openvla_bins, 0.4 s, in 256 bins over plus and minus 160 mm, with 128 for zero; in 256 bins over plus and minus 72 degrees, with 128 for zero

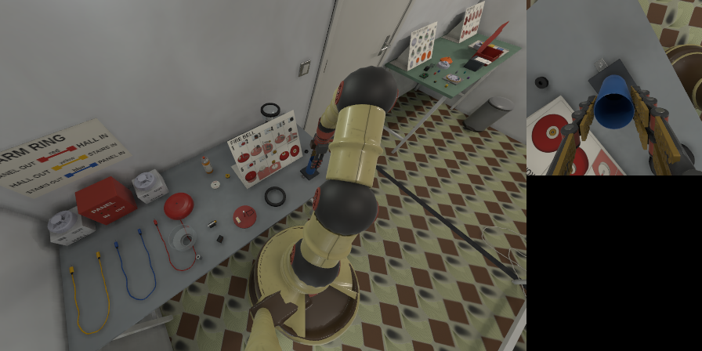R 281 -78 1016, 1 53 85, 7 85 -53, 50. Base. Camera 933, 0 -53 -85

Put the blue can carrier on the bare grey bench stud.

128 129 128 129 177 206 82 128 128 128
